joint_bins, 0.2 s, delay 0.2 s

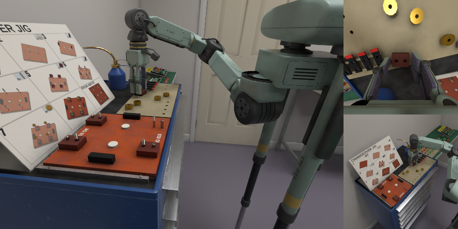R joints 71 110 -67 102 -64 106 -126, 653 -114 42, 0 0 -100, 26 96 0, 52. Torso joints 575. Base. Camera 448 582 260, 9 -90 -43, -99 -11 3

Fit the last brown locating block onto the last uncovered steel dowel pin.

128 128 128 128 128 128 128 111 128 128 128 128
